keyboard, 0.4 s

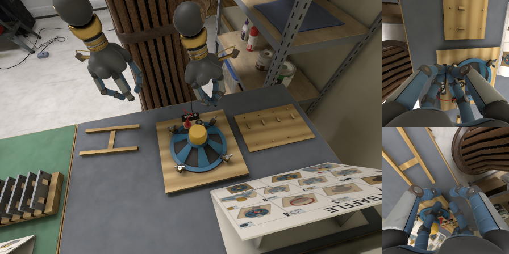R -243 474 474, 17 98 -5, 88 -13 45, 36, tips 0 -28 179, 28 0 179, 0 28 179, -27 0 179. L 57 516 464, 26 95 -16, 79 -30 -53, 4, tips 0 11 179, 11 0 179, 1 -12 179, -13 1 179. Base. Camera 621, -3 83 56, 100 4 0

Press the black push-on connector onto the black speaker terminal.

L> a21 r18 s29 i1 e10 j20 x4
